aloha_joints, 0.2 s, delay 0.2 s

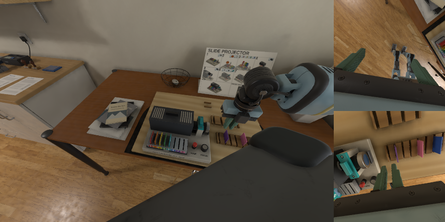R joints 104 90 -79 138 -91 90 -97, 321 -380 137, 1 -1 -100, -57 -82 0, 12. L joints 150 58 -86 107 -60 115 -123, 397 303 401, 0 0 -100, 0 -100 0, 110. Torso joints 419. Base. Head -24 47. Camera 180 -33 521, 62 -28 -73, -41 -91 0
[2.613, 1.005, -1.494, 1.866, -1.054, 2.010, -2.148, 1.00, 1.815, 1.574, -1.379, 2.405, -1.587, 1.563, -1.700, 0.11, 0.419, 0.000, 0.000, 0.000, -0.423, 0.824]

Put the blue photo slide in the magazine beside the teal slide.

[2.616, 1.004, -1.492, 1.864, -1.053, 2.013, -2.147, 1.00, 1.788, 1.945, -1.507, 2.354, -1.631, 1.415, -2.104, 0.11, 0.418, 0.000, 0.000, 0.000, -0.423, 0.824]
